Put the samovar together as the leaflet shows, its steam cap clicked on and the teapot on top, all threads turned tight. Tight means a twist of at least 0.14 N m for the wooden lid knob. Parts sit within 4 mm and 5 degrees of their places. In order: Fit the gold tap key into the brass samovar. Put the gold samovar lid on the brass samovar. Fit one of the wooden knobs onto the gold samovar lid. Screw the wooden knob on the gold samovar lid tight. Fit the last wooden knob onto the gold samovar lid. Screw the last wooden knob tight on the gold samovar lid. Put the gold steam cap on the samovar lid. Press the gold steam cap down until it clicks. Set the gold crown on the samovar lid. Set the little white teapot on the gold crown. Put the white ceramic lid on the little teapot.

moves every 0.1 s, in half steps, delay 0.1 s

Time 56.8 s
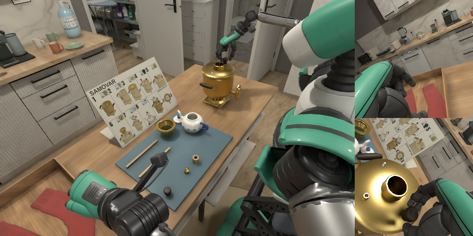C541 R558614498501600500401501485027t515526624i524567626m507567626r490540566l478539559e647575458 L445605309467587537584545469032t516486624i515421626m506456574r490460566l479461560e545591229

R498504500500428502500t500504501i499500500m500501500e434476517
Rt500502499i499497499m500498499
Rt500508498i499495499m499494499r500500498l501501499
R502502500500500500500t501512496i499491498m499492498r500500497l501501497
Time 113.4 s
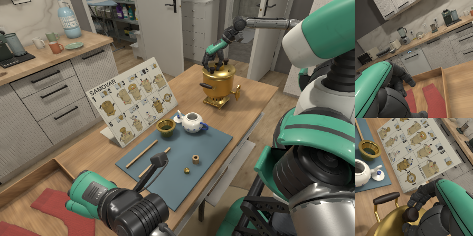C541 R538614474501600500401501483027t515527625i524568625m506569626r490540566l479539560e641572459 L445605309467587537584545469032t516486624i515421626m506456574r490460566l479461560e545591229

R498504500500412500500t500506500i500499500
R498502500500452502500t500506500i500501500
Rt500506498i499497499m500497499l500500499
Rt500509497i499493499m500494498r500500497l500500498
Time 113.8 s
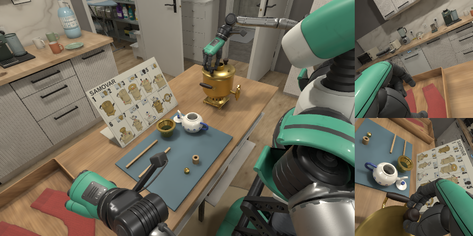C541 R538614474500600499416500446021t516531625i524566626m506569626r490540566l479539560e634572461 L445605309467587537584545469032t516486624i515421626m506456574r490460566l479461560e545591229

Rt500507497i499494499m500494498l501500497
Rt500508497r500500497
R500502500500508500500t500509497r500500497l501501497
R500504500500544498500r500500497e533494491
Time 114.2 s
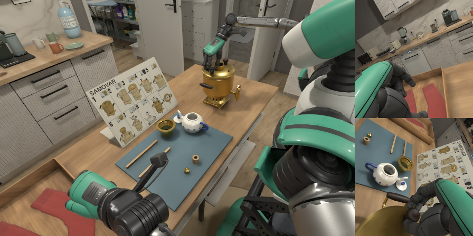C541 R537614474500600499415500448020t516531624i524564625m506568625r490540563l479539556e634572461 L445605309467587537584545469032t516486624i515421626m506456574r490460566l479461560e545591229

R502504498500582498500r500500497l500500498
R502502496500602498500r500500497l500500498
R500502496500604500500
R498504496502602500500t502511497i499496498m500493497r500501497l500501498
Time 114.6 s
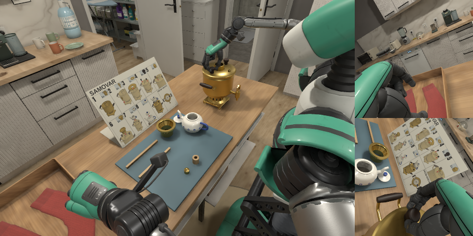C541 R538614473501600499400501507019t514532624i524564625m506569625r490540559l479540554e643572459 L446605309467587537584545469032t516486624i515421626m506456574r490460566l479461560e545590229

R498504498502604500500t502512497i499495498m499492497l500501498e498484498
R498504496500608500500m499491497
R498502496500612500500r499501499l500501499e447454504
R496504498500616498500i499494499
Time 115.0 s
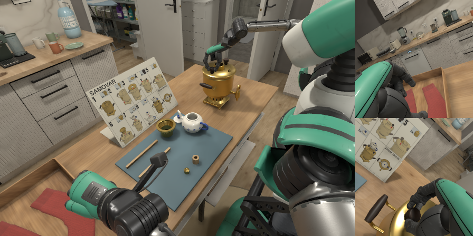C541 R537615472500600498431502572018t514533624i523564625m506569625r490541557l479541552e640568459 L445605309467587537584545469032t516486624i515421626m506456574r490460566l479461560e545590229

R496504500502618498500r499501499l500501499
R496504502502618498500e392448497
R498504502500616498500
R500504502500616498500r500502499e389464482
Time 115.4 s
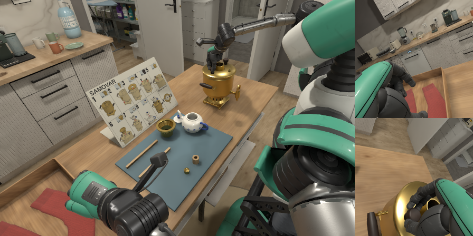C541 R536614473500600499505501600018t515532624i523563625m506568625r490542556l478542551e620558459 L445605309467587537584545469032t516486624i515421626m506456574r490460566l479461560e545590229

R500504502500618498500t501510497i500496499m500493498
R500504502500618498500t502511497i500495499m500492498r500501500e402488476
R500504502500616500500t501512496i499495498m500492497e412490473
R500504504500616500500m500491497e421488468
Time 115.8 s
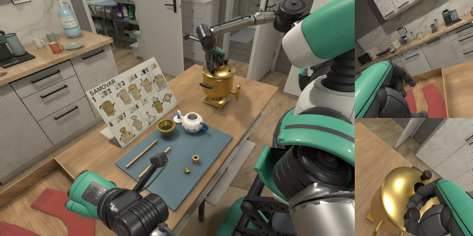C541 R536614474500600500576500564018t515533624i524563625m506568625r490543556l478542551e600555455 L445605309467587537584545469032t516486624i515421626m506456574r490460566l479461560e545591229

R500504504500616500500e431490467
R500502502500594500500t501506498i500497499m500495498e449492472
R500502502500552500500t500501500i500499500m500499500
R502502502500496500500t500499500i500501500m500501500
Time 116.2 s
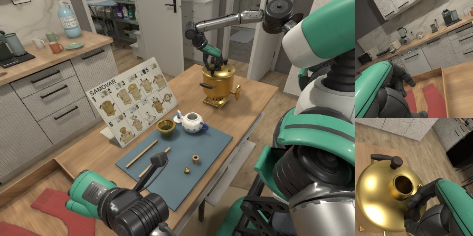C541 R536614474500600500600500507019t515532624i524564625m506569625r490543556l478542551e589554450 L445605309467587537584545469032t516486624i515421626m506456574r490460566l479461560e545590229

R502500500500440502500t500499500i500502500m500502500
R502500498500402502500t500498500i500502500m500502500e553466508
R502498496500386500500t500498500i500503500m500503500
R502500496500384500500t500498500m500501500e579472512
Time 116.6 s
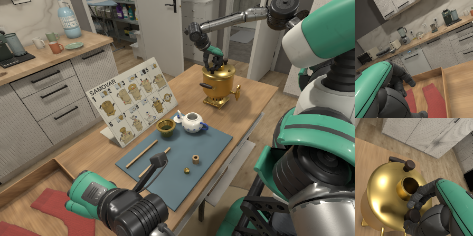C541 R536614474500600500581500559025t515529624i524566625m506571625r490543556l478542551e598550451 L445605309467587537584545469032t516486624i515421626m506456574r490460566l479461560e545591229

R502500496500384500500t500498500m500499500
R504502496500384500500t500499500m500497500e602514527
R504502496500384500500e613548536
R506500501500384500500
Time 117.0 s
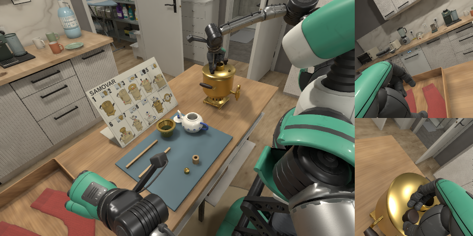C541 R537614473500600499512501599026t515527624i524567625m506570625r490543556l478542551e618553457 L445605309467587537584545469032t516486624i515421626m506456574r490460566l479461560e545591229

R506500501500384500500t500501500
R504502500500386500500
R504504500500386502500
R502504502498386502500e573546494
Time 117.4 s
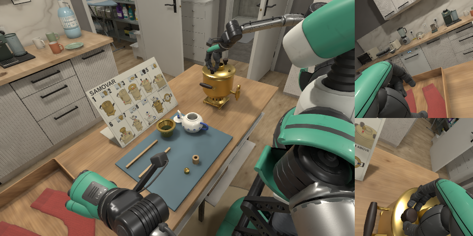C541 R538614473501600499437501577025t515528624i524568625m506569625r490543556l478542551e638565459 L445605309467587537584545469032t516486624i515421626m506456574r490460566l479461560e545590229

R502502502498390502500t500499500i500501500r500500501l500500501
R500502504498394502500t500498500r500500503l500499501
R502506504498396500500t500497500r500499504l501498505
R500506504498394500500t500502500i500498500m500497500r500497509l501498508e479514510
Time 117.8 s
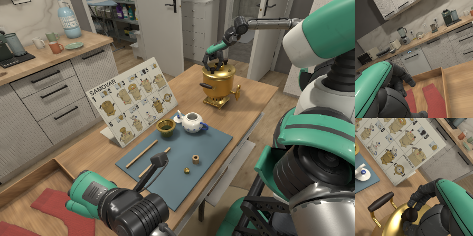C541 R538614473502600500401502513027t515526624i524568625m506569625r490542559l478541552e644570458 L445605309467587537584545469032t516486624i515421626m506456574r490460566l479461560e545590229

R500504504498390500500t500504500i500496500m500495500
R500506502498394502500m500495500r500499505
R498504502498428502500t500504500i500501500m500500499
Rt500503499i499499500m500499499
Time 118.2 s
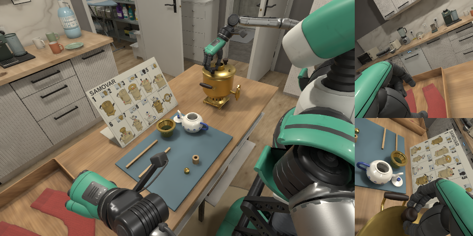C541 R538615474501600499414500449022t516528625i524567625m506565625r490540566l479539559e634571461 L445605309467587537584545469032t516486624i515421626m506456574r490460566l479461560e545590229

R500502500500494500500t500509498i499496499m500497499r500500498l500500498
Rt500513496i499493498m500493498r500500497
Ri499493498r500500497l501500497
R502502500500524500500t501513496i499492498m500493498r500500497
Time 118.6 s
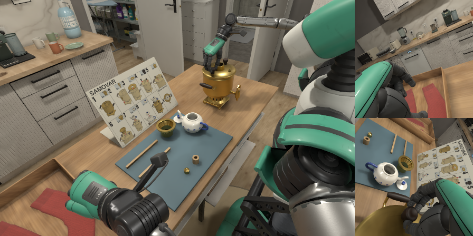C541 R538615474501600499415500447020t516530624i524566625m506564625r490540563l478539557e634571461 L445605309467587537584545469032t516486624i515421626m506456574r490460566l479461560e545590229

R504502500502568500500r500500497l501501498
R504502498502600500500r500500497l501501498e562502484
R504502498502608502500r500500497l500500498
R502502498500606502500l500500498
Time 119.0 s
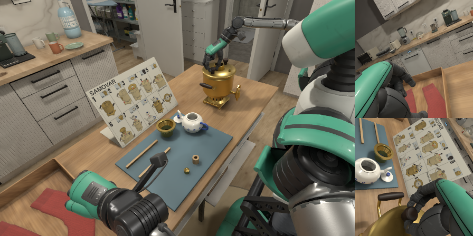C541 R538615474501600500400501501020t515531624i524566625m506564625r490540560l479540554e644572459 L445605309467587537584545469032t516486624i515421626m506456574r490460566l479461560e545590229

R500502498500606500500r500501497l500500498
R500502498500608500500
R500502496502612500500l500501498e459464506
R500502496502614498500
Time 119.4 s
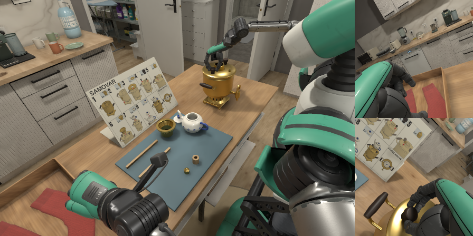C541 R538615473500600499427501569020t515530624i524566625m506564625r490541557l479541552e642570459 L445605309467587537584545469032t516486624i515421626m506456574r490460566l479461560e545590229

R498502498500616498500r500501499e411438505
R498502500500618498500
R498502500500618498500
R496502498500618498500t503513496i499494498r499501499e385462488
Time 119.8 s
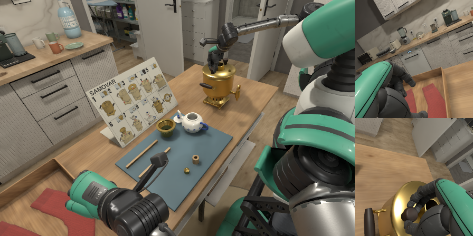C541 R538615473500600499499501600020t514530624i524565625m506564625r490542556l478541551e623560460 L445605309467587537584545469032t516486624i515421626m506456574r490460566l479461560e545590229

R496502498500616498500
R496502498500616498500e396480477
R498502498498616498500e404482472
R498502498498616498500e413476465
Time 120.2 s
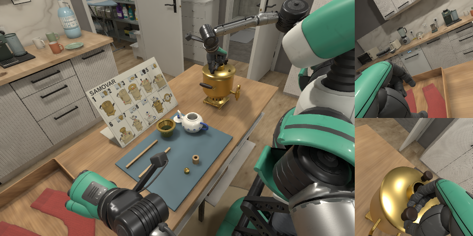C541 R538615473500600499572501570020t515530624i524566625m506564625r490542556l478541551e603556456 L445605309467587537584545469032t516486624i515421626m506456574r490460566l479461560e545591229

R498502500500616498500e423488468
R496500500500606500500t502509498i499495499m500495498e439490469
R498500500500566500500t500503500i500499500m500499500
R500500500500526500500t500499500i500501500m500501500
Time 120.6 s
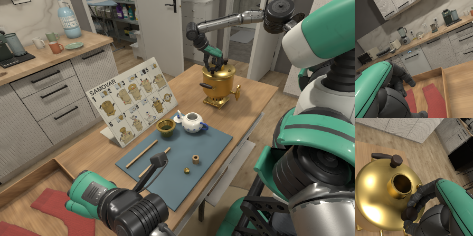C541 R537614473500600500600500508020t515530624i524566625m506564625r490542556l478541551e591554450 L445605309467587537584545469032t516486624i515421626m506456574r490460566l479461560e545591229

Rt500499500m500502500
Rt500499500i500502500m500502500
Rt500499500i500503500m500502500
Rt500499499i500501500
Ri500499500m500501500
